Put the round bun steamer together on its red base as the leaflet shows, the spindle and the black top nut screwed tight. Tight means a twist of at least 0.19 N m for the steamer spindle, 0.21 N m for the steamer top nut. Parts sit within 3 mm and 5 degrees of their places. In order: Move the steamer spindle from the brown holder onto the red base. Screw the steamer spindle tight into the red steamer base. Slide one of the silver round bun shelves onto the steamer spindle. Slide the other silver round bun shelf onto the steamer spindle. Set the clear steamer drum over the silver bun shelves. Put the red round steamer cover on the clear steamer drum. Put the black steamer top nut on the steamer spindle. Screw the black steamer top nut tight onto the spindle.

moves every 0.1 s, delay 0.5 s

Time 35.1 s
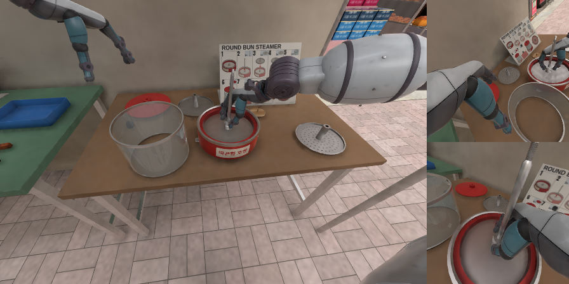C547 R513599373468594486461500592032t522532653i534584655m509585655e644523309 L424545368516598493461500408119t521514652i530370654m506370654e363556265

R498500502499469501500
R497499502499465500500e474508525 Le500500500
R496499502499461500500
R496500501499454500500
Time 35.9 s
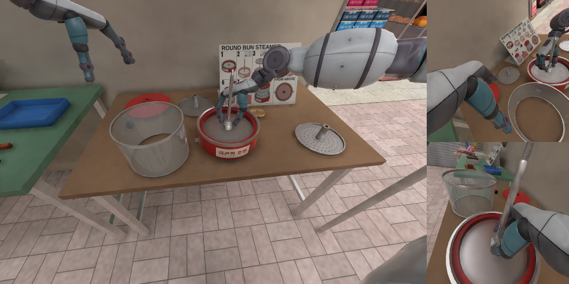C547 R513599374485594469410499543034t522531654i533585655m509585655e635527319 L423545368516599493461500408119t521514652i530370654m506370654e362556265

hold
hold
R501500500499499499500
hold
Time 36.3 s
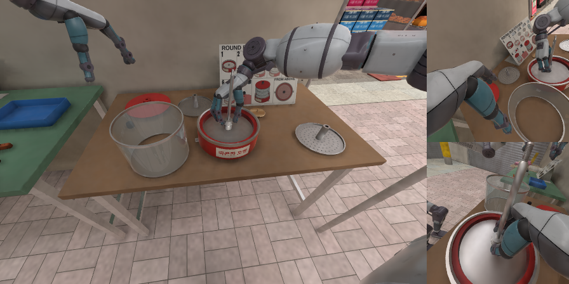C547 R513599374508594467404499474034t522531654i533585655m509585655e617528333 L424545368516599493461500408119t521514652i530370654m506370654e363556264

hold
Rt500502500i500499500
R500500499500501500500t500505500i500495500m500496500
Rt500506500i500494500m500495500
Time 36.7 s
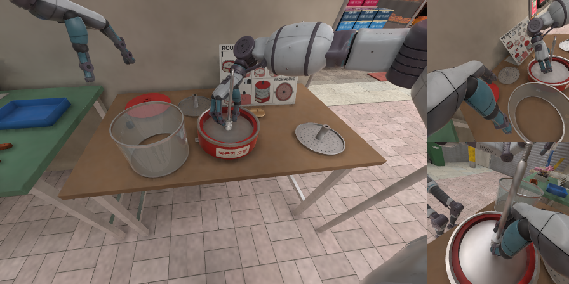C547 R512599374514594468409499458034t522531654i533585655m509585655e611528336 L423545368516599493461500408119t521514652i530370654m506370654e362556265

R500500500500501500500t500506500i500494500m500495500
R500500501500502500500t500500499i500494500m500495500
R500500500500503500500t500504499i500497499m500499499
R501500500500505500500t500511497i499495498m500497498
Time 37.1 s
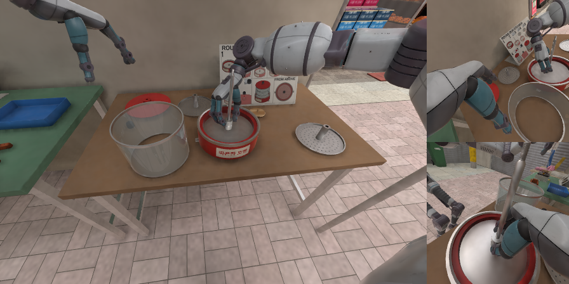C547 R512599374515593468410499457033t522531654i533585655m509585655e610528337 L423545368516598493461500408119t521514652i530370654m506370654e363556264

R502500500500514500500t501518495i499493497m500495497e518503490
R502500501500525500500t502519495i499492498m500493498
R503500500501539500500
R503500499501549500500
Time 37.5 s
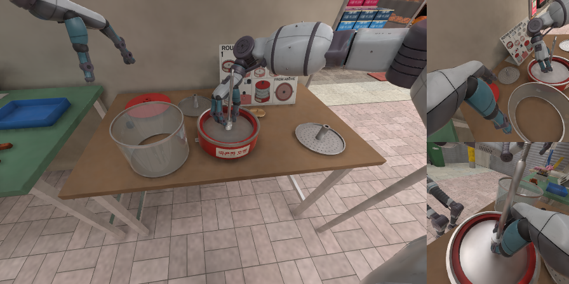C547 R512599374514593467409499459025t522534654i534580655m509580655e611528336 L423545368516598493461500408119t521514652i530370654m506370654e363556265

R503500498500548500500
R503500498500541501500
R502501498501536500500e530497472
R501501498501533500500
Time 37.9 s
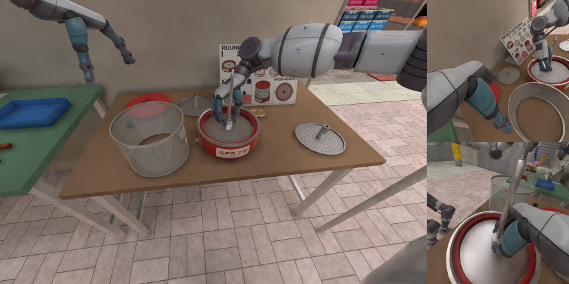C547 R513599374508593465403500477023t521536653i534579655m509579654e617529333 L423545368516598493461500408119t521514652i530370654m506370654e363556264

R501501498501529500500
R501501498501527500500
R500501498500526500500
R500501497500526500500t505517495i498492497e507501492
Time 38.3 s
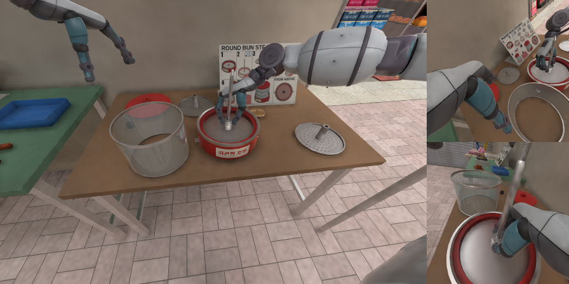C547 R513599374487593467408501539022t520536653i534579655m509579654e635526319 L423545368516598493461500408119t521514652i530370654m506370654e362556265

R500501497500527499500
R500501498501528499500e502506499
R499501498501529499500
R499501497501531499500
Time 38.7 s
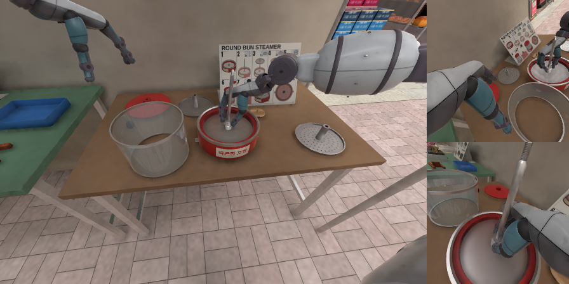C547 R513599374474594476432500573022t520536653i534579655m509579654e642524311 L423545368516598493461500408119t521514652i530370654m506370654e362556265

R499501497500535499500
R498500497500539499500
R498500497500544499500e461489536
R497500497500548498500
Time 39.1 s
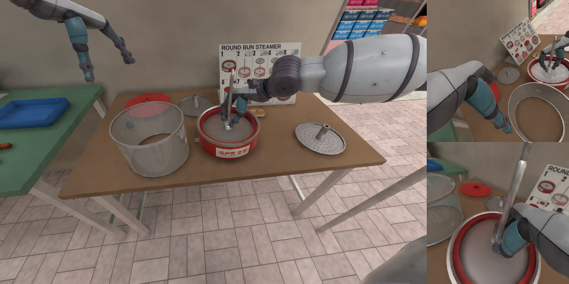C547 R513599373467593485459501591022t520536653i534579654m509579654e645525309 L423545368516598493461500408119t521514652i530370654m506370654e362556264

R497500498500547498500e439487546
R496500499500541497500
R497500499500530497500
R498500500500515498500
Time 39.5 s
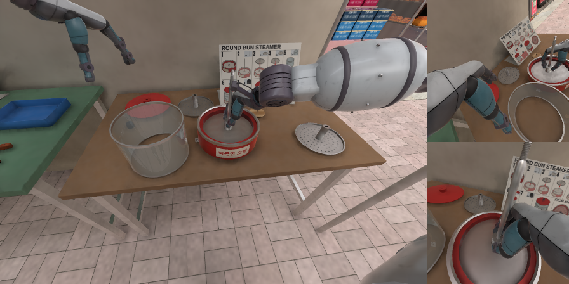C547 R513599373464593501504501600022t521536653i534579654m509579654e640524314 L423545368516599493461500408119t521514652i530370654m506370654e362556265

R499499501500505498500
R500499501
hold
Rt504513497i499493498m500495498
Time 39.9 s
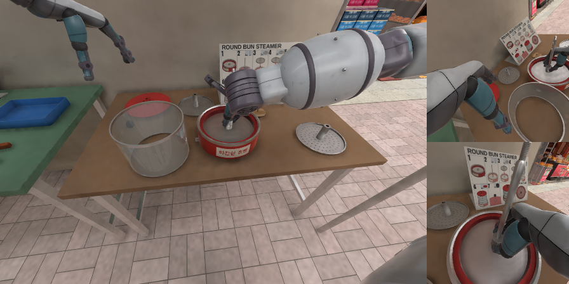C547 R513598372472593524567501574023t521536653i534579654m509579654e620518330 L424544368516598493461500408119t521514652i530370654m506370654e363555265

R500500501500499500500t501505499i500497499m500498499
Rt500499500i500501500m500501500
R500500501500498500500
R500500501500495500500i500501500m500501500
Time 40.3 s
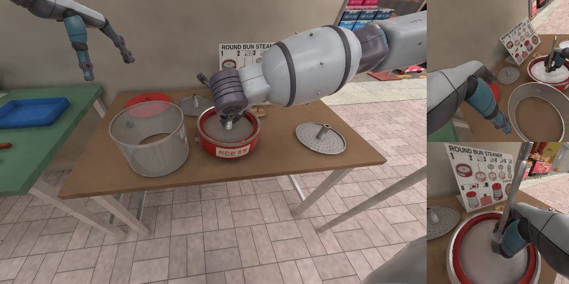C547 R513599372477593528577500564023t521536653i534579654m509579654e613517334 L424544368516599493461500408119t521514652i530370654m506370654e362555265

R501500501500487500500t500499500i500501500m500501500
R502500502500477500500t500498500i500503500m500503500
R503500503500464500500t500497500m500503500e548512468
R503501502500454500500t500497500m500503500
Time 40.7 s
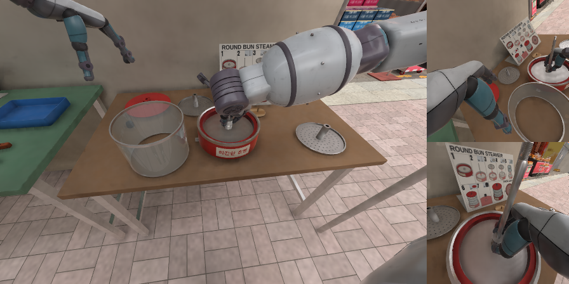C547 R513599372477593527576500565024t521535653i534580654m509580654e613517333 L424544368516598493461500408119t521514652i530370654m506370654e363555265

R503500502500452501500t500499500m500501500
R502500502500456502500i500501500
R501499503499459502500
R501500504499464502500
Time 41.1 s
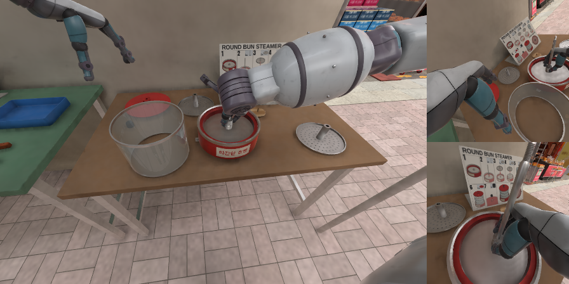C547 R513598372473594523564500577028t521533653i534582654m509582654e620518329 L424545368516598493461500408119t521514652i530370654m506370654e363555265

R500499503500469502500
R500500502500472502500
R500500502500473501500
R500500503499474501500
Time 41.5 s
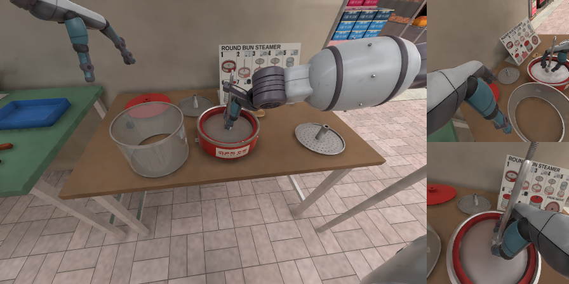C547 R513600373466594502507500600033t521531653i534584655m509585654e639523315 L423545368516599493461500408119t521514652i530370654m506370654e362556265

R499500503499474501500
R499500503499474501500e493506509
R499500503500474501500e492513511
R499500502499473501500
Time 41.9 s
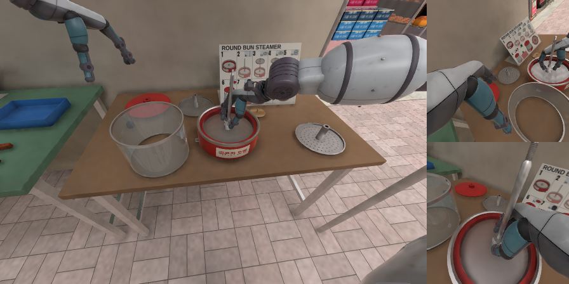C547 R513599373468594488466500594033t521531653i534584655m509584654e644524309 L423545368516598493461500408119t521514652i530370654m506370654e362556264

R498499502499469501500
R497500501499465500500e475509525 Le500500500
R496500501499462500500
R496500501499454500500
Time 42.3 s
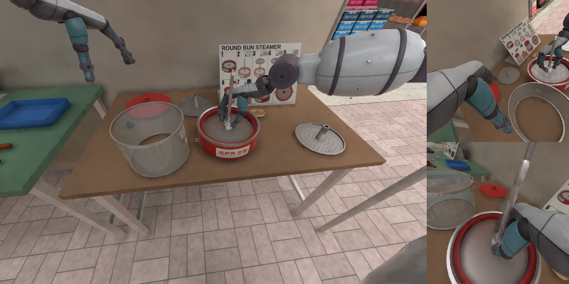C547 R513599373475594476431500573033t521531653i534584655m509584654e642523312 L423545368516599493461500408119t521514652i530370654m506370654e363556265

R495499502499449500500
R495500501499453500500
R496500500498463499500
R498500499498479499500
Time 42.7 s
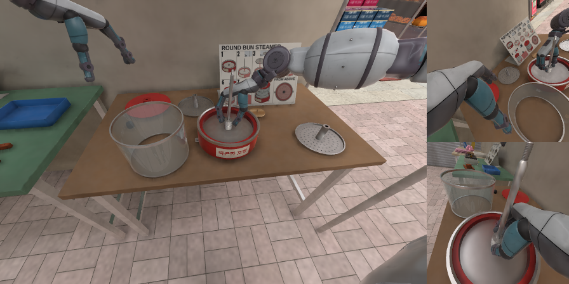C547 R513599374484594469410500544033t521531653i534584655m509584654e636527319 L423545368516599493461500408119t521514652i530370654m506370654e362556265

R499499499499492499500
hold
hold
hold
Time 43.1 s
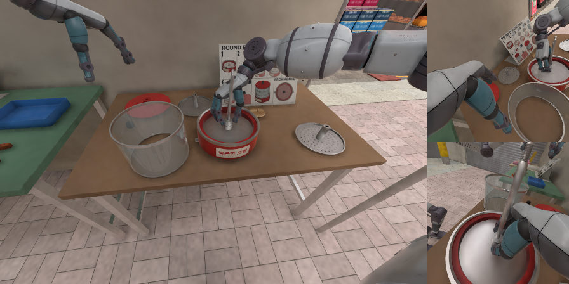C547 R513599374508594467403499475033t521531653i534584655m509584654e618528332 L424545368516599493461500408119t521514652i530370654m506370654e363556264

Rt501503500i500497500m500497500
Rt501505500i500495500m500495500
R501500500500501500500
R501500500500502500500t500499500i500495500m500495500
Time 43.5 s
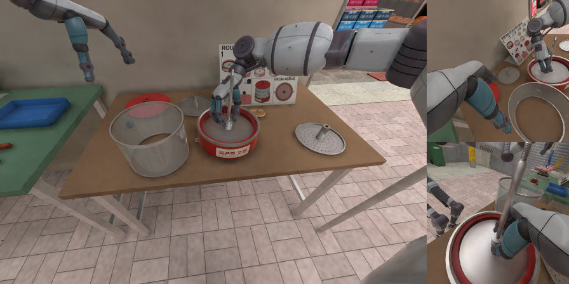C547 R512599374514594468409499458033t521531653i534584655m509584654e611528336 L423545368516598493461500408119t521514652i530370654m506370654e363556265

R500500500500503500500t500502500i499498500m500499500
R501500500500505500500t501508498i499496499m500496498
R502501500500514500500t502516496i499494498m500495497
R503501500500525500500t502517495i499493497m500494497e529502483
